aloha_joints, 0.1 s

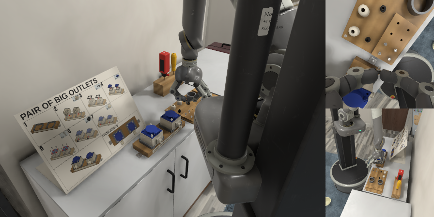R joints -30 38 -17 121 23 27 89, 507 146 104, 0 1 -100, -29 -96 -1, 2, tips 0 -15 158, 30 108 170, 0 10 160, -30 109 170. Torso joints 780. Base. Camera -335 336 674, 81 -8 -58, -10 -99 -1
[-0.531, 0.658, -0.297, 2.118, 0.406, 0.478, 1.553, 0.01, 0.000, -0.015, 0.158, 0.030, 0.108, 0.170, 0.000, 0.010, 0.160, -0.030, 0.109, 0.170, 0.780, 0.000, 0.000, 0.000]

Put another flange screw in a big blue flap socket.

[-0.698, 0.626, -0.337, 2.135, 0.398, 0.509, 1.676, 0.00, 0.000, -0.012, 0.156, 0.030, 0.103, 0.173, 0.000, 0.007, 0.157, -0.030, 0.107, 0.170, 0.780, 0.000, 0.000, 0.000]
